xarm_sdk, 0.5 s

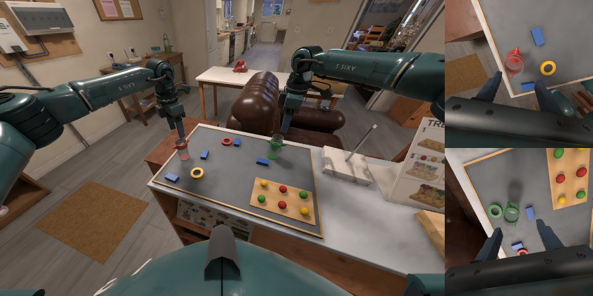R 577 -232 1046, 0 0 -100, -93 38 0, 64. L 580 174 1014, 1 -2 -100, -75 -66 1, 62. Base. Camera 113 0 1348, 74 0 -67, 0 -100 0
right.set_servo_cartesian([576.8, -232.0, 1046.0, 180.0, 0.0, -112.2])
right.set_gripper_position(493)
left.set_servo_cartesian([580.5, 173.8, 1014.2, 179.4, -1.4, -48.6])
left.set_gripper_position(481)
base.move(0.0, 0.0, 0.0)

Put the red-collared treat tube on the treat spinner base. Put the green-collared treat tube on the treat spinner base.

right.set_servo_cartesian([597.0, -230.0, 1001.3, 180.1, 0.1, -112.1])
left.set_servo_cartesian([593.6, 174.8, 998.7, 179.6, -1.5, -49.0])
base.move(-0.1, -0.2, 0.0)
